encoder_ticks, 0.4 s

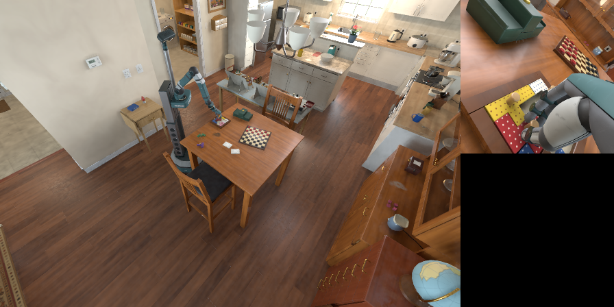R joints 18 34 129 -22 1, 519 -132 39, 3 0 -100, 95 -32 3, 7, tips 15 36 125, 24 57 125, 6 58 125. Torso joints 831. Base. Camera 741 -1996 1535, -3 65 -76, 100 5 1
2253,2438,3519,1797,2059,7,15,36,125,24,57,125,6,58,125,831,0,0,2048

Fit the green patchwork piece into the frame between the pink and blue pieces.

2252,2439,3518,1797,2059,22,15,28,124,24,65,125,6,66,125,831,0,0,2048
